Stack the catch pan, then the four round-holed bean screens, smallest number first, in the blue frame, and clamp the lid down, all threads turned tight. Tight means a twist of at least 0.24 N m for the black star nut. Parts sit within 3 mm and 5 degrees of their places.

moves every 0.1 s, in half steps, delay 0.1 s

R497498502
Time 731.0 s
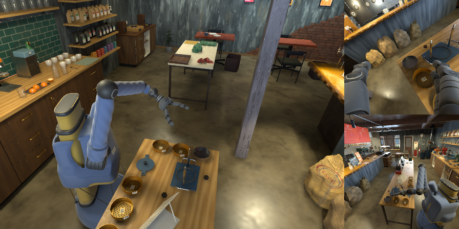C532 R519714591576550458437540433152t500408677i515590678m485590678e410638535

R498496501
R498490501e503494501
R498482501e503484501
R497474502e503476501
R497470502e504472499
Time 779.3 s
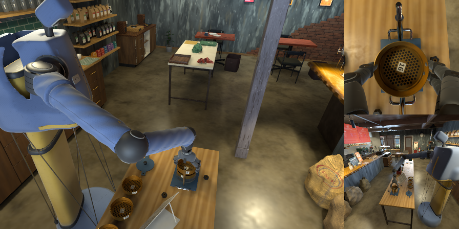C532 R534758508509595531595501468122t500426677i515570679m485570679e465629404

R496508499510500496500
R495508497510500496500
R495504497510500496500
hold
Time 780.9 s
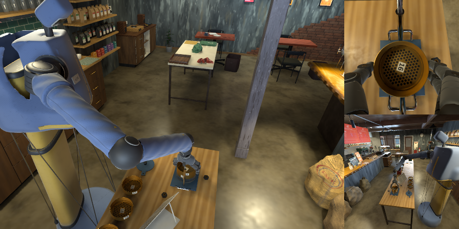C532 R533761507512592538595501468135t500419677i515577679m485577679e461633399

Ri500502500m500502500
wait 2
R498494502
R496474503e504486499
R496450503e501476492
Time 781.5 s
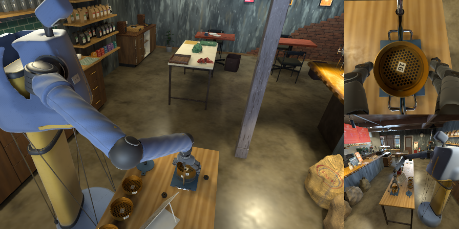C532 R533760507512592538595501468144t500416677i515583678m485582678e461633399

R488424502e495464481
R474412504e487460472
R450418504502500500500e478464463
R424436509e468474457
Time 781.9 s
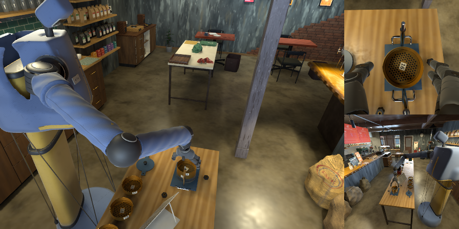C532 R531747507512592538595500468144t500416677i515583678m485582678e460625395

R406470508504500499500e460494454
R398498509506498499500e456512457
R393520506506498499500e455524461
R397528501506500499500e450526458
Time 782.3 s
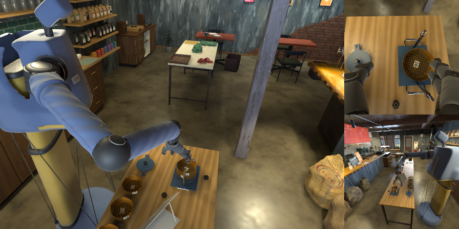C532 R510740509514590541595500468144t500416677i515583678m485582678e450624384

R399532491506500499500e446526458
R398534483506500499500e439522453
R400532474506500499500e433520450
R403532467506500499500e427518449
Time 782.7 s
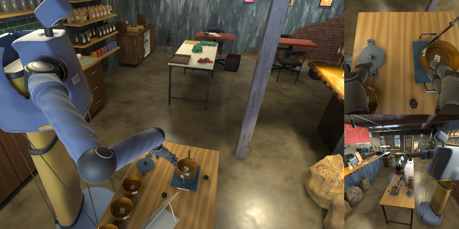C532 R491746507515589543595500468144t500416677i515583678m485582678e441627377

R406534461506500499500e422512446
R408532459506500499500e420506448
R409532454506498499500e419502451
R413530450
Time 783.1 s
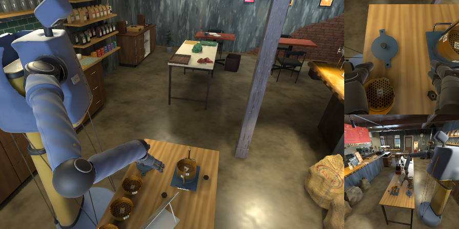C532 R471754499516587546595500468144t500416677i515583678m485582678e426630367

R416532447504500499500
R420530448504500499500
R434524456504500499500
R448518466504500499500
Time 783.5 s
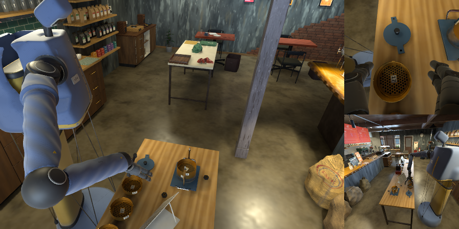C532 R453761488516586549595500469144t500416677i515583678m485582678e409630358

R466512477
R482504489
R491500497
hold
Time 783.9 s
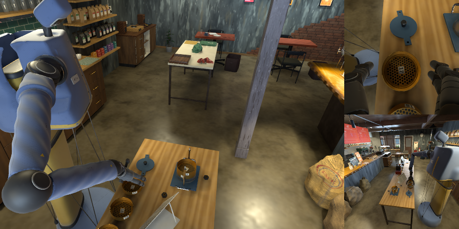C532 R446764482517585550595500469144t500416677i515583678m485582678e401629355

hold
hold
R498516502
R500536502e513516508
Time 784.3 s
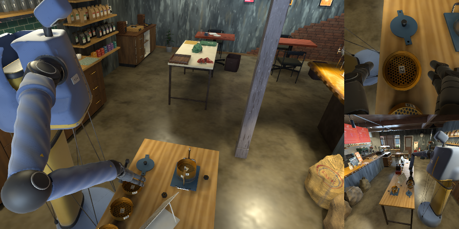C532 R446764482517585550595500468144t500416677i515583678m485582678e401629354

R500550502e520522513
R500552500e516526513
R496542501e510522511
R496526503e505516507
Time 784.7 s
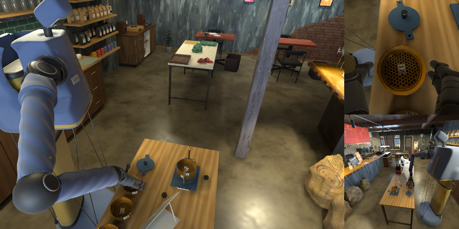C532 R446775482516585550595501469144t500416677i515583678m485582678e405633357

R498510500500502498500e500504502
R498502500
hold
hold
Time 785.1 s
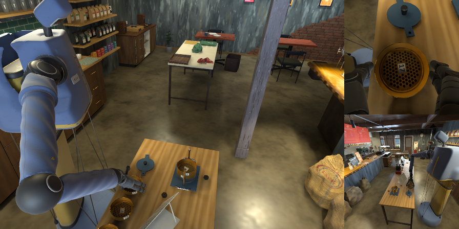C532 R446778482517585550595500468144t500416677i515583678m485582678e406635358

Rt500509500i500492500m500493500
Rt500513500i500489500m500489500
Ri500489500m500489500
Rt500506499i500497499m500497499
Rt500497501i500498500m500499500
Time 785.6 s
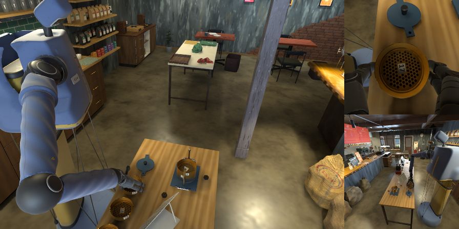C532 R446778482517585550595500468125t500426677i515573678m485573678e406635358

Rt500508503i500491502m500492502
Rt500518504i500483503m500484503
Rt500522502i500483502m500484502
R499488504t500524501i500480501m500481501
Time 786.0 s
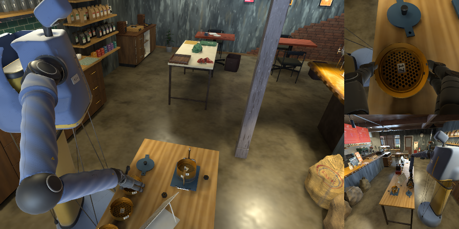C532 R446778482517585550595500468123t500426678i515572679m485571679e406635358

R501470506
R512450512498500500500i500480501
R528434522t500524501
R544430535498500500500
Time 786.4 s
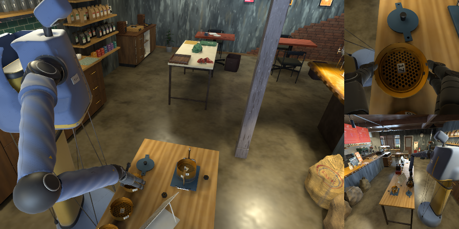C532 R448771484517585550595500468122t500426678i515571679m485570679e405633357

R559432547
R566436554496498503500e561488526
R570440557e570488533
R574444557498500500500e567492536
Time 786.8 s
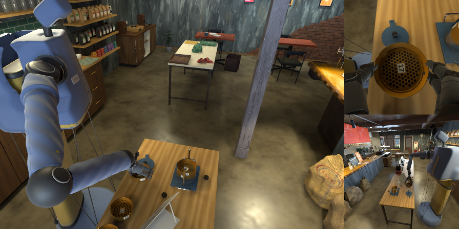C532 R462756495516586548595500468122t500426677i515571679m485570679e417630362

R574446555498500500500e565492536
R577446548498500500500e565486540
R580446543498500500500
R583444537496500501500
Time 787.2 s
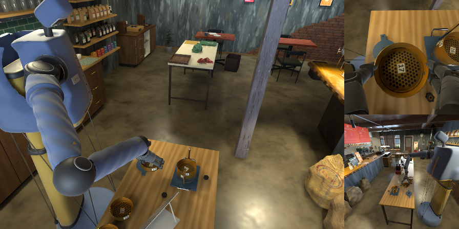C532 R477746504515587548595501468122t500426677i515571679m485570679e428628368

R586444528
R587444522e548470533
R589446513498500500500
R590448505496500501500
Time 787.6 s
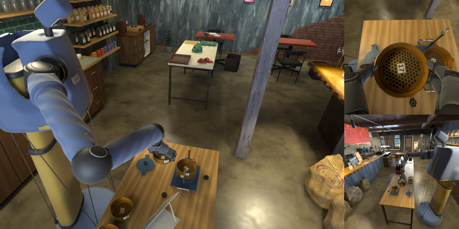C532 R496735509515587546595501468122t500426677i515571679m485570679e440624376

R591448501
R593456497e533478527
R596470494496500501500e538480532
R590502495e539498538
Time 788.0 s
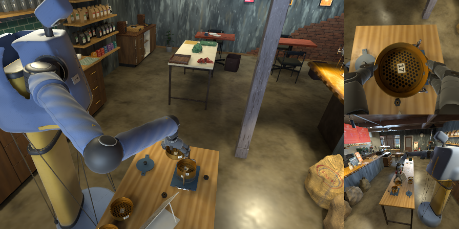C532 R517726508514588545595501469122t500426677i515571679m485570679e448618381

R577540497e533520537
R552570497e523530531
R526580498
R506572499
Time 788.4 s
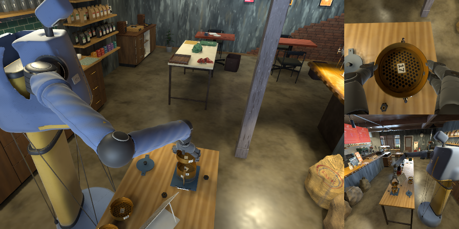C532 R532736507513589544595502469122t500426677i515571679m485570679e456620389

R498558498
R496538501
R496520503
R496506503
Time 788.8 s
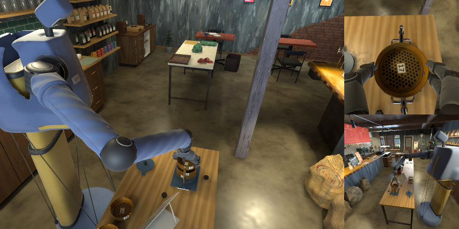C532 R532748507514589544595501469122t500426677i515571679m485570679e457628392

hold
hold
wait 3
R500504500
R502508500498500498500
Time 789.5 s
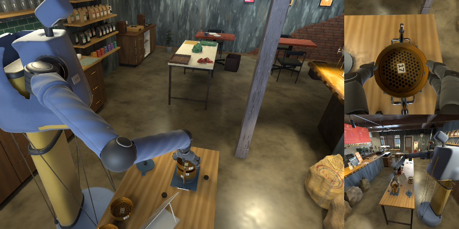C532 R532748506514589544595501468122t500426677i515571679m485570679e457628392

R503508504
R501504508
R499502506502500500500
R499500504e503502504
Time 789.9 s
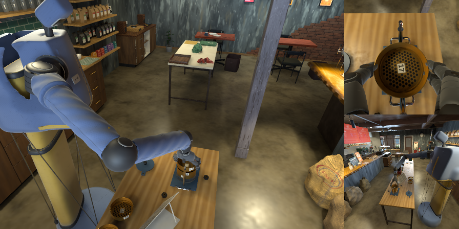C532 R533751507514589543595500469122t500426677i515571679m485570679e457629394

R498504500506500497500e495508497
R496506501510500496500e486514488
R495508497510500496500
R495506497510500496500
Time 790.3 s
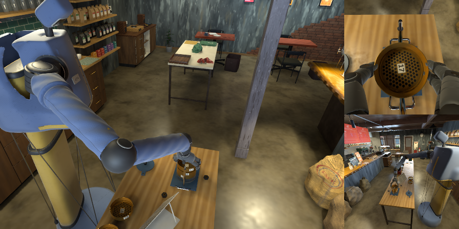C532 R533752507516587547595500469122t500426677i515571679m485570679e455631392

hold
R498498500
hold
hold
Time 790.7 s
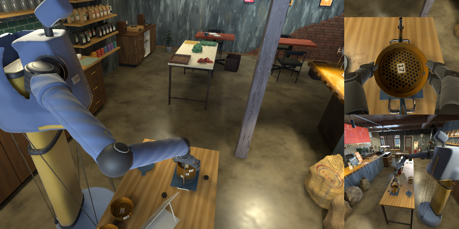C532 R533753507517585550595500469122t500426677i515571679m485570679e454632390

Rt500517502i500485501m500487501
Rt500506501i500495501m500496501
Rt500499500i500501500m500501500
Rt500498500i500502500m500502500
Rt500497500i500503500m500503500
Rt500497500i500504500m500504500
Rt500492500i500509500m500509500
R498498502t500494500
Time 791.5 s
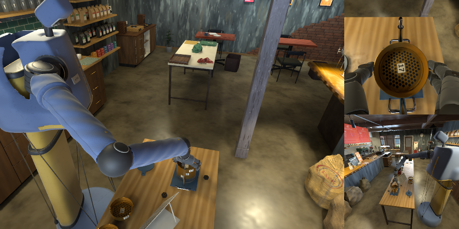C532 R533753507517585550595500469130t500422677i515575678m485574679e454632390

hold
hold
R496492501
R496474503
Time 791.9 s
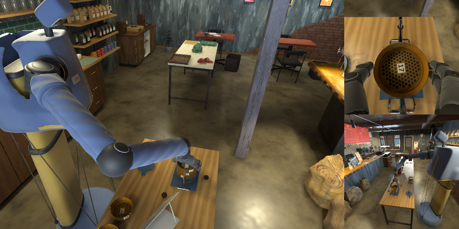C532 R533754507517585550595500469144t500416677i515583678m485582679e454632390

R498450502
R498424500e495464485
R494406499e492454479
R482400491500500500500e483452470
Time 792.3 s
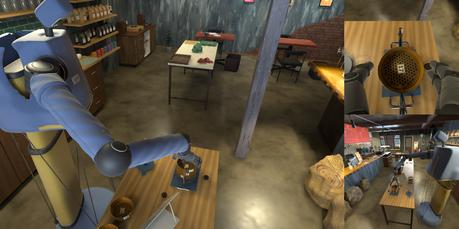C532 R533744506517585550595500468144t500416677i515583678m485582679e452628388

R468406481e471456462
R445430465500506500500e448468446
R427460451502510500500e431482437
R418494445502512502500
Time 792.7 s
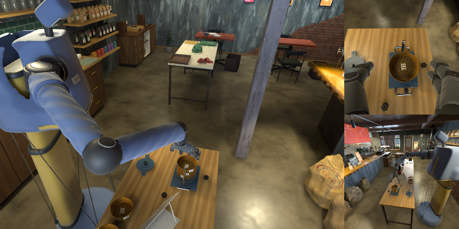C532 R524725500519585550594499465144t500416677i515583678m485582679e441617375

R416516445502512502500
R416532445502510500500
R418536447502510500500
R416538447502510500500e421498454
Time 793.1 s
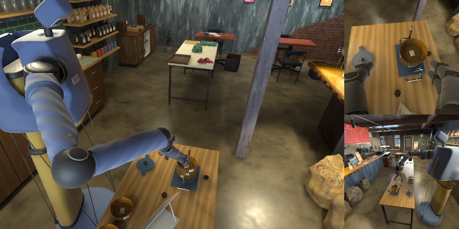C532 R507729488524584549590499457144t500416677i515583678m485582679e424619363

R416538447500510500500e419496455
R418536447500508500500e418500459
R416538445502508500500e417498463
R416538445502510500500
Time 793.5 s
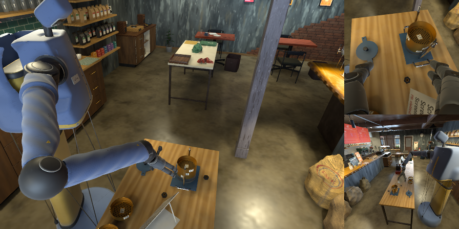C532 R492737478527584548587499452144t500416677i515583678m485582679e411619357

R418538447502510500500
R418538447502510500500
R418538447502510500500
R416536447502510500500
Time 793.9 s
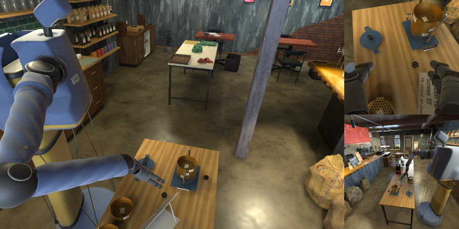C532 R474746466531583547584500445144t500416677i515583678m485582679e394617350

R416538447500510500500
R418538447500510498500
R418536447502510498500
R418536447502510500500
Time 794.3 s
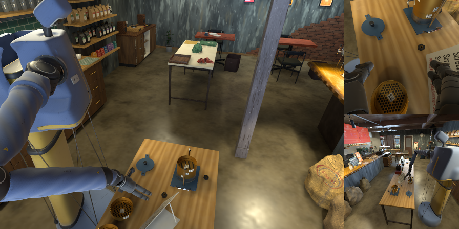C532 R457754454534583544579500439144t500416677i515583678m485582679e379614346

R423534450502510500500
R436530458502508500500
R450522468500506500500
R468514481500504500500
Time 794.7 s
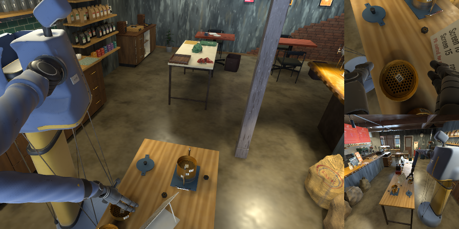C532 R440763443538582543575501433144t500416677i515583678m485582679e369609344

R482506491
R491502497
hold
hold
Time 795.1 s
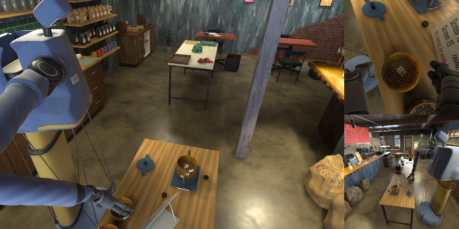C532 R437765440539582543574501433144t500416677i515583678m485582679e368609344

hold
R496514503
R496534501498502498500
R498550502
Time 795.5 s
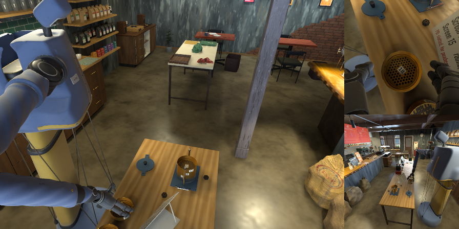C532 R436767440538582543574500432144t500416677i515583678m485582679e369610344

R498552500
R496540503
R498524502e523518506
R496510503
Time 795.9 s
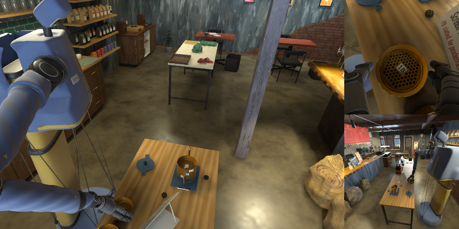C532 R437777440539582542573500432144t500416677i515583678m485582679e375617346

hold
hold
hold
Rt500504500i500497500m500497500
Rt500512500i500489500m500490500
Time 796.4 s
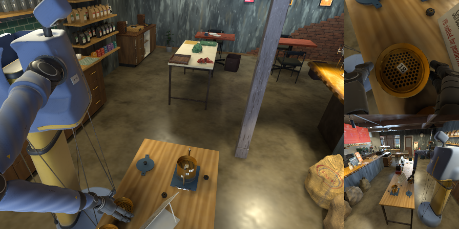C532 R436778440539582542573499432144t500416677i515583678m485582679e377618346

Ri500489499m500490499
Rt500508499i500490499m500490499
Rt500500499i500501500m500502500
Rt500504502i500495502m500496502
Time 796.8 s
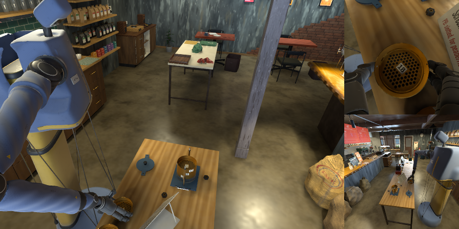C532 R436778440539582542573500432125t500425677i515573678m485573678e377618346

Rt500514504i500488503m500489503
Rt500521503i500481502m500482502
R500496502
R500478502500498500500t500524501i500480501m500481501
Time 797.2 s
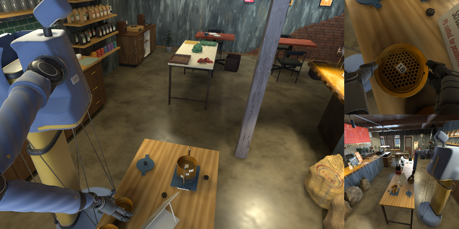C532 R436778440539582542573500432123t500426678i515572679m485571679e377618346

R503456504500494500500
R510434509498492500500
R521420519498490500500
R541414530498490500500
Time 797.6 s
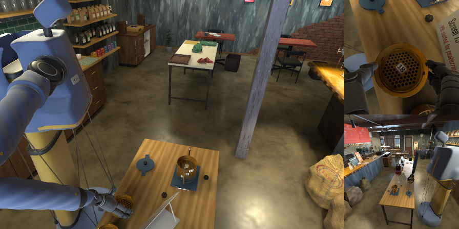C532 R438770441538582543576500435122t500426678i515571679m485570679e372613345

R558420541498490502500
R571432551498490502500
R578444556498490500500
R583452557498490500500
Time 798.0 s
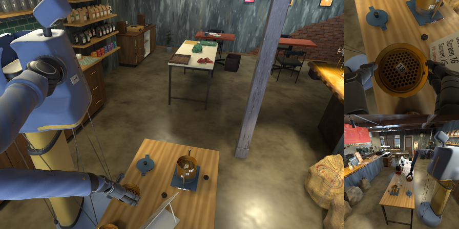C532 R449754449534583544580499440122t500426678i515571679m485570679e372610345

R583456561498490500500
R585458561498490500500e579522521
R583460561498490500500e583516523
R583460561498490500500
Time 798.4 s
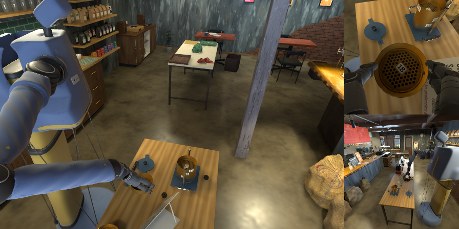C532 R467745461530584545584499446122t500426678i515571679m485570679e386615348

R583460561498492502500
R583460561498492502500
R583462561498490500500
R583460561498490500500e586502538
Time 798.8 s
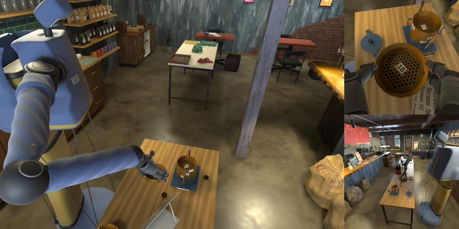C532 R485737474526585547588500452122t500426678i515571679m485570679e405618354

R583460561498492500500e586496542
R583460561498492500500e585498547
R581462561498490500500e584498551
R583462561498490500500e582500555
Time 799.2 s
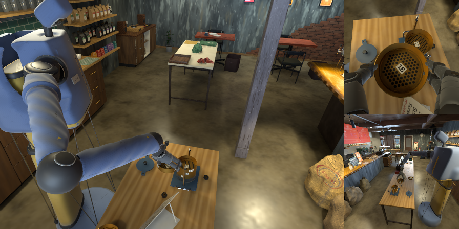C532 R504730486522585547591500458122t500426678i515571679m485570679e425618364

R585470561498490498500e583498561
R583492561498490498500e582504565
R579512560498490500500e581512572
R561542547498494500500e561526561
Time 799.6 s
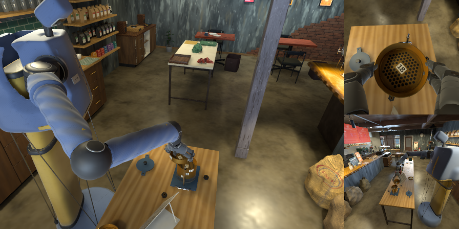C532 R523725499518586548594500466122t500426678i515571679m485570679e443618377

R535562529e538536544
R512562512e516534524
R501548504
R496528501
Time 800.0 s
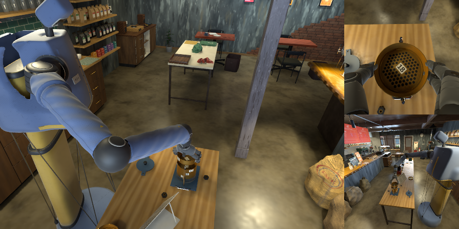C532 R532737506515587548595501469122t500426678i515571679m485570679e453624387

R496512501
hold
hold
hold
